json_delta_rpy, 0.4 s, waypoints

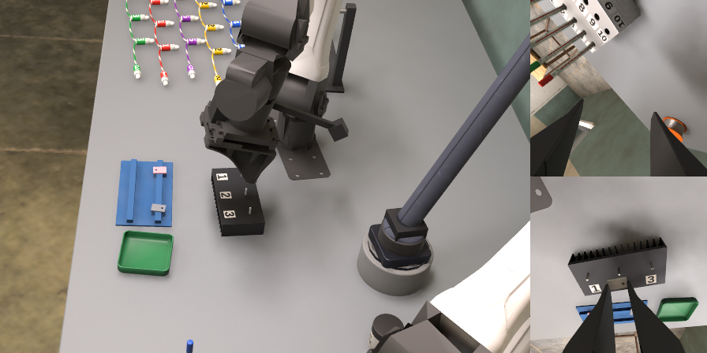R 175 -156 68, 25 -2 -97, 6 100 0, 19. L 307 332 118, 68 -18 -71, -27 84 -48, 75. Camera 457 688 855, -25 -70 -67, -96 25 11

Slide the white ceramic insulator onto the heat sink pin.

{"right": {"position": {"x": 0.8, "y": -2.5, "z": -4.9}, "rotation": {"roll": 0.3, "pitch": -0.8, "yaw": 0.4}, "grip": 0.24}}
